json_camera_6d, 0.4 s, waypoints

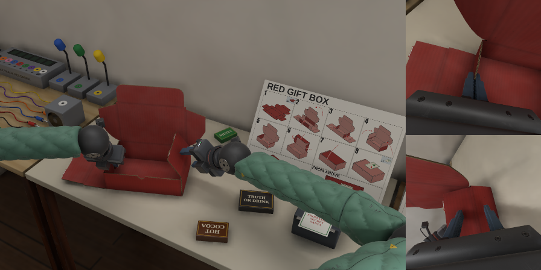R -38 69 1333, -59 4 81, 60 69 41, 47. L -280 88 1395, 8 34 94, 99 8 -12, 3. Base. Camera 948, -1 -80 -60
{"right": {"position": [-0.038, 0.069, 1.333], "rotation": [0.537, -0.727, 0.428, 0.601, 0.686, 0.410], "gripper": 0.047}, "left": {"position": [-0.280, 0.088, 1.395], "rotation": [0.113, -0.937, 0.329, 0.990, 0.079, -0.116], "gripper": 0.003}, "base": [0.000, 0.000, 0.000]}

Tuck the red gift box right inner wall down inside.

{"right": {"position": [-0.063, 0.075, 1.341], "rotation": [0.379, -0.854, 0.357, 0.860, 0.468, 0.204], "gripper": 0.047}, "left": {"position": [-0.281, 0.087, 1.395], "rotation": [0.111, -0.936, 0.333, 0.990, 0.077, -0.114], "gripper": 0.000}, "base": [0.000, 0.000, -0.001]}
